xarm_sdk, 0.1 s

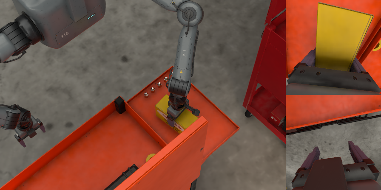R 143 -389 1074, 0 0 -100, 0 -100 0, 94. L 491 162 1041, 0 0 -100, 13 -99 0, 83. Camera 1158 -496 2987, -39 28 -88, 65 76 -5
right.set_servo_cartesian([143.3, -388.7, 1073.6, 180.0, 0.0, 0.0])
right.set_gripper_position(850)
left.set_servo_cartesian([490.7, 161.6, 1041.0, 180.0, 0.0, 7.5])
left.set_gripper_position(748)

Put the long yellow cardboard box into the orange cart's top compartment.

right.set_servo_cartesian([143.5, -388.5, 1073.7, 180.0, 0.0, 0.0])
left.set_servo_cartesian([492.0, 161.2, 1061.0, 180.0, 0.0, 7.5])
left.set_gripper_position(658)
